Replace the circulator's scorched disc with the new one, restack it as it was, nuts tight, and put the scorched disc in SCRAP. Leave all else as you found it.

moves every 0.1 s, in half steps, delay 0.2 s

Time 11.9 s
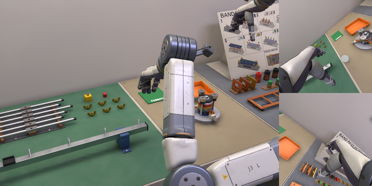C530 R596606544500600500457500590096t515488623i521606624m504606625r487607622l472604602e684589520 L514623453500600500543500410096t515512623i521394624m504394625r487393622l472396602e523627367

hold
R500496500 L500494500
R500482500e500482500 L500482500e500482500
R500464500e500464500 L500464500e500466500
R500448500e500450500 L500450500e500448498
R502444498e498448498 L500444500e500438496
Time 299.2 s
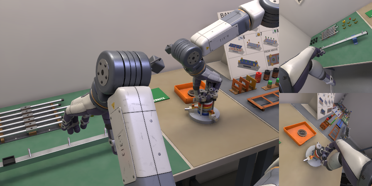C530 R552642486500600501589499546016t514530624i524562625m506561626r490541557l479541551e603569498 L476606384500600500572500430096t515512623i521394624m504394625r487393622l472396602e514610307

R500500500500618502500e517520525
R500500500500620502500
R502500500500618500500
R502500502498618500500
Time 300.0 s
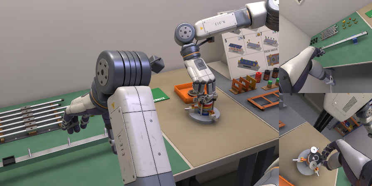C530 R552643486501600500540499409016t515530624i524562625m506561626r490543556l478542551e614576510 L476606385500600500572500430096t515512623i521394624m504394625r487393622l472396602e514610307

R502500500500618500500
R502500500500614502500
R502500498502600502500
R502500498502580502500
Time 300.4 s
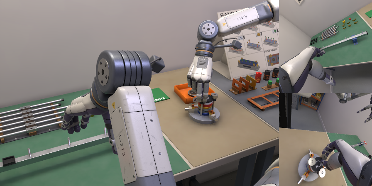C530 R552643486501600499460500408016t515531624i524563625m506561626r490543556l478542551e633570517 L476606385500600500572500430096t515512623i521394624m504394625r487393622l472396602e514610307

R500500498500544502500
R500500498500516502500
hold
hold
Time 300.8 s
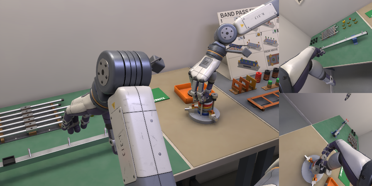C530 R552643486499600499423499436016t515530624i524562625m506561626r490543556l478542551e642560515 L476606384500600500572500430096t515512623i521394624m504394625r487393622l472396602e514610307

hold
hold
R500500500500488500500t501511497i499494498m500495498
R500498500500474498500t500504499i500498499m500498499
R500498498500450498500t500499500i500501500m500501500
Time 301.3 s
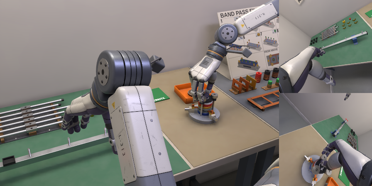C530 R552643486499600499423499436016t515530624i524562625m506561626r490543556l478542551e642560515 L476606385500600500572500430096t515512623i521394624m504394625r487393622l472396602e514610307

R500498498500428500500t500497500i500503500m500503500
R500498500500404500500t500495500i500505500m500505500
R500498500500390500500t500495499i500505500m500508499r500498504l500498504
R500500500500384500500t500497500m500506499r500499504l500499503
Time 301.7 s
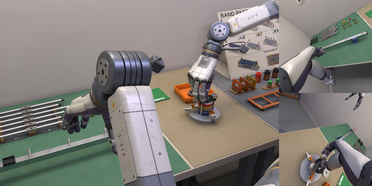C530 R552642486500600500447500415020t515528625i524564625m506563626r490543556l478542551e638567518 L476606385500600500572500430096t515512623i521394624m504394625r487393622l472396602e514610307

R500502500500382500500t500499500m500503500r500498507l501498506
R500502500500382498500t500501500r500500504l500499503
R500500498502380498500m500499500r500500504l500500503e408510447
R500500498502380500500r500500502l500500502
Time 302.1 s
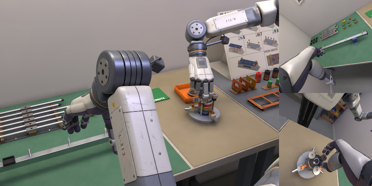C530 R552642486499600499522499402030t515524624i524569625m506570625r490541560l478541554e622576514 L476606385500600500572500430096t515512623i521394624m504394625r487393622l472396602e514610307

R500500500502380500500r500500502
R500500502502380498500e452484454
R500500502504380498500r500500502l500500501
R500500500504382500500r500499501
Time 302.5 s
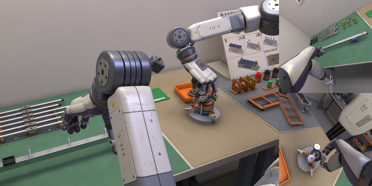C530 R552642486500600499587500450029t515525624i524569625m506569625r490541564l478540558e606578505 L476606385500600500572500430096t515512623i521394624m504394625r487393622l472396602e514610307

R500500500502382500500r500499501e495450474
R500500500500382500500l501499501
R500498500500380500500
R502500500500382500500e533462512
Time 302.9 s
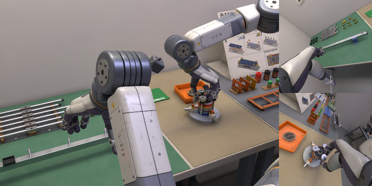C530 R552642486500600500595500530029t515525624i524569625m506569625r490540566l478540559e602572499 L476606385500600500572500430096t515512623i521394624m504394625r487393622l472396602e514610307

R502500502500382500500
R500500500500382500500e556478535
R500500500500382500500
R500500500500382500500
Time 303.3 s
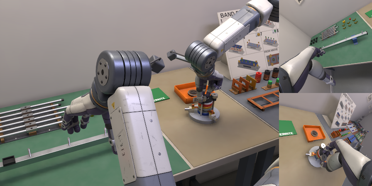C530 R552642486500600500542500591029t515525624i524569625m506569625r490540566l479539559e608564500 L476606385500600500572500430096t515512623i521394624m504394625r487393622l472396602e514610307

R500498500500382500500
R500498500500382502500
R502500500500384502500
R502502502500388502500e602520543
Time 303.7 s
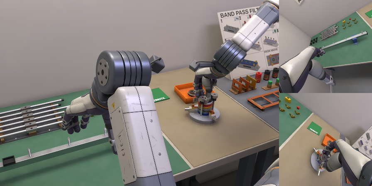C530 R552642486501600500462500592029t515525624i524569625m506569625r490540566l479539559e623562510 L476606385500600500572500430096t515512623i521394624m504394625r487393622l472396602e514610307

R500504502500392500500
R500502502500404500500
R498502502498420500500
R498502504498450502500
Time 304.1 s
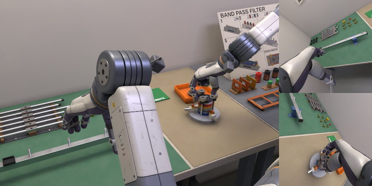C530 R553642486500600501407500537029t515525624i524569625m506569625r490540566l479539559e642566518 L476606385500600500572500430096t515512623i521394624m504394625r487393622l472396602e514610307

R498502504498478502500
R500500502
R500500500500500500500
hold
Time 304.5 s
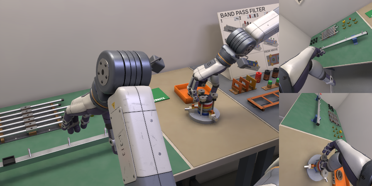C530 R552643486499600500400499499029t515525624i524569625m506569625r490540566l479539559e648568520 L476606385500600500572500430096t515512623i521394624m504394625r487393622l472396602e514610307

R500500500
Rt500504500i500495500m500495500
hold
R500500500500502500500m500495500
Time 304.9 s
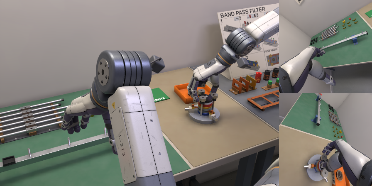C530 R552643486499600500400499499029t515525624i524569625m506569625r490540566l479539559e649569520 L476606385500600500572500430096t515512623i521394624m504394625r487393622l472396602e514610307

R498500502500504500500t500503500i499495500m500495500
Rt500504500i499495500m500495500
R500500500500504500500t500499500i500497500m500495500
R500500500500506500500t500502499m500499499
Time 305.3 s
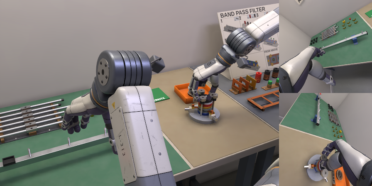C530 R552643486499600500400499500020t515528624i524564625m506564625r490540566l479539559e648568520 L476606385500600500572500430096t515512623i521394624m504394625r487393622l472396602e514610307

R500500500500516500500t500508498i499496498m500497498r500500499l500500499e492490496
R502500500500532500500t501514496i499494498m500495497r500500497l500500497
R502500500500556500500t501515496i498493498m500494498l501500497
R500500500500580500500r500500497
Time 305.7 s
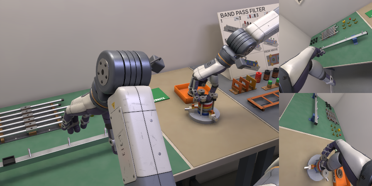C530 R552643486499600500400499508018t515528624i524562625m506561625r490540565l479539559e648568520 L476606385500600500572500430096t515512623i521394624m504394625r487393622l472396602e514610307

R498500500500602500500i498492497m499493497r500500497l501501498e423478472
R498500500500614500500t502513496l500500498
R498500500500618500500r500500497l500500498
R500500500500618498500t503514496i499493498m500494498r500500497l500500498e394488447
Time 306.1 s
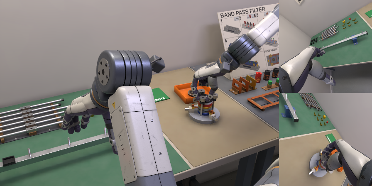C530 R552643486499600500421500562017t514530624i523562625m506561625r490540562l479540556e639565517 L476606385500600500572500430096t515512623i521394624m504394625r487393622l472396602e514610307

R500500500500618498500
R500500500500618498500r500501497l500501498
R500500500500618500500
R500500500500618500500
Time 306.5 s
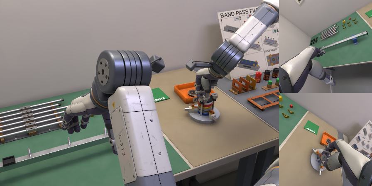C530 R552643486500600500492500600017t515529624i524562625m506561625r491540559l479540553e619563508 L476606385500600500572500430096t515512623i521394624m504394625r487393622l472396602e514610307

R500500500500620500500r499501499l500501499e447526469
R498500500498620498500
R498500500498618500500
R500500500498618500500r500501499l500501499
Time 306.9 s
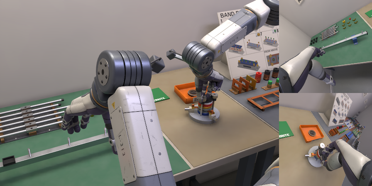C530 R552643486500600501567499574017t515529624i524562625m506561625r490541557l479541552e606568501 L476606385500600500572500430096t515512623i521394624m504394625r487393622l472396602e514610307

R500500500500616500500
R500500502500616500500e507522514
R500500502500618502500
R500500500500618502500
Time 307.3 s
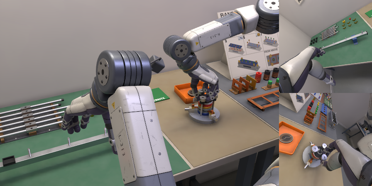C530 R552643486501600500600499502017t515530624i524562625m506561625r490542556l478542551e602575500 L476606385500600500572500430096t515512623i521394624m504394625r487393622l472396602e514610307

R500500502500618502500
R500500502498618500500
R500500502498616500500e580492550
R500500502500618502500
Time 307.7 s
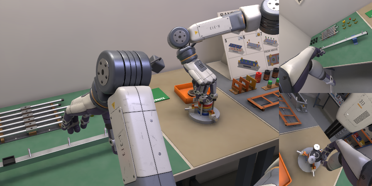C530 R552643486500600500569500428017t515530624i524562625m506561625r490542556l478542551e608577506 L476606385500600500572500430096t515512623i521394624m504394625r487393622l472396602e514610307

R500500500502618502500
R502500500500618502500e599464533
R500500500500618502500
R500500500500612502500
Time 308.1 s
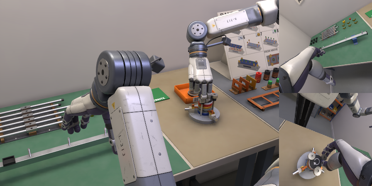C530 R552643486501600500495500400017t515530624i524562625m506561625r490542556l478542551e624575515 L476606385500600500572500430096t515512623i521394624m504394625r487393622l472396602e514610307

R502500500500596502500
R502500500500570502500
R500500500500536502500
hold
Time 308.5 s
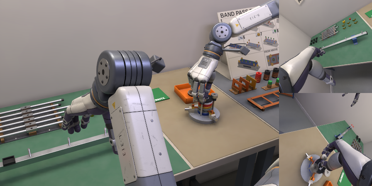C530 R552643486500600499430500428016t515530624i524562625m506561625r490542556l478542551e640564517 L476606385500600500572500430096t515512623i521394624m504394625r487393622l472396602e514610307

hold
R500498500500488500500t503511497i499493498m500495498r500501500
R500498500500474500500t501505499i500497499m500498499
R500498500500450500500t500499500i500501500m500501500r500499500
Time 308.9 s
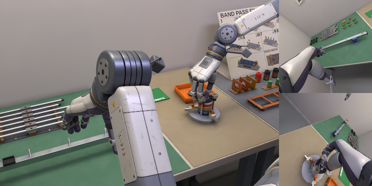C530 R552643486499600499424499435017t515530624i524562625m506561625r490542556l478542551e642560516 L476606385500600500572500430096t515512623i521394624m504394625r487393622l472396602e514610307

R500496500502426500500t499497500i500503500m500503500r500499500
R500498500502404498500t499495500i499504500m500505500
R500500498500392498500
R500500498500384498500t499499500i500502500e405536473
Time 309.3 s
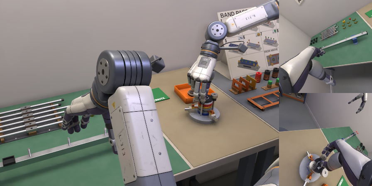C530 R552642486499600500455500411021t516528624i524565626m506563625r490542556l478542551e638568518 L476606385500600500572500430096t515512623i521394624m504394625r487393622l472396602e514610307

R500500500500380500500i500502500m500503500r500500503l500499501
R500500500500380500500r500499504l501498505
R500500500500382498500t500500501r500499508l500498504
R500500500502380498500t500499500l501497504e423500446
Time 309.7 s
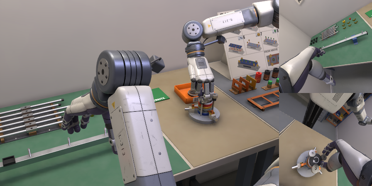C530 R552642486499600500533500406027t515526624i524568626m506567625r490542557l478541551e621576514 L476606385500600500572500430096t515512623i521394624m504394625r487393622l472396602e514610307

R500500500502382498500l500499505
R500500498502380500500r500500502
R500500500502380500500r500500502
R502500500502380500500e483470473
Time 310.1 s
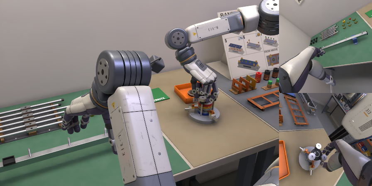C530 R552642486500600499592500460028t515525624i523568626m506568625r490541564l479538557e606577505 L476606385500600500572500430096t515512623i521394624m504394625r487393622l472396602e514610307

R500500500502382500500e495454476
R500500500502382500500e507444480
R500500500502382500500
R502500500500382498500
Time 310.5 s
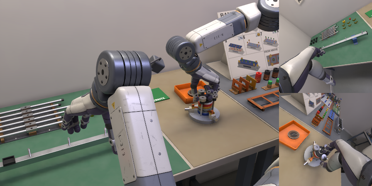C530 R552642486500600500591500540029t515525624i523568626m506568625r490541566l478539559e602572499 L476606385500600500572500430096t515512623i521394624m504394625r487393622l472396602e514610307

R502500500500382498500
R500500502500382500500
R500498500500382500500
R500498500500384500500
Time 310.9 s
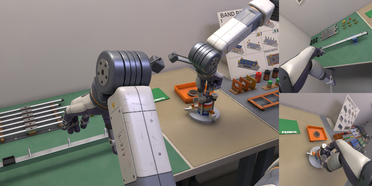C530 R552643486501600500532499595029t515525624i523568626m506568625r490541566l478539559e608564500 L476606385500600500572500430096t515512623i521394624m504394625r487393622l472396602e514610307

R500500500500382500500
R502502500500382500500
R502500500498384500500
R500500502498386502500e602522545
